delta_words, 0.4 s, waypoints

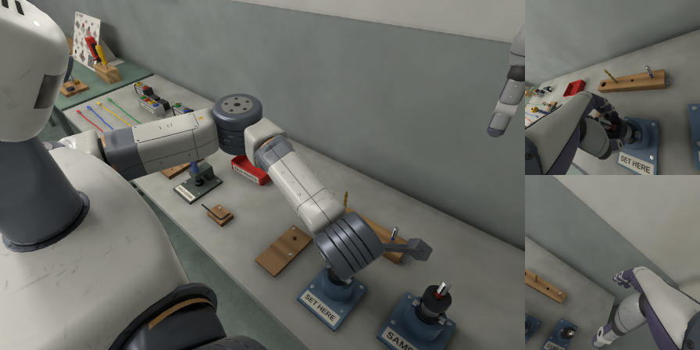R 272 189 308, 0 100 0, 71 0 71, 96, tips 15 -12 123, 21 106 124, 4 106 125, -13 107 122, -28 104 102. L 115 543 339, 0 100 0, -13 0 -99, 36, tips 15 -21 124, 24 -72 125, 6 -72 125, -10 -40 64, -21 -39 58. Camera 674, -6 66 75, 100 8 0

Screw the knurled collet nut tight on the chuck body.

R right 0 L away 1 cw 50 close 15t500489498i499507499m500506499r500500496l501500497
